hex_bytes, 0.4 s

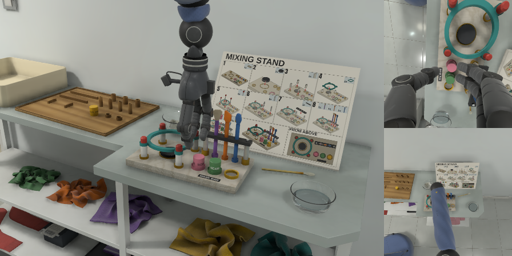R 17 400 874, 1 100 1, 38 -2 93, 37, tips 0 -30 176, 15 29 178, -15 29 178. Base. Camera 518, 1 40 92, 100 -3 0

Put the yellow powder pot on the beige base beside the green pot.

D6282377580E80B75EC10800800800800800800800800800800800800
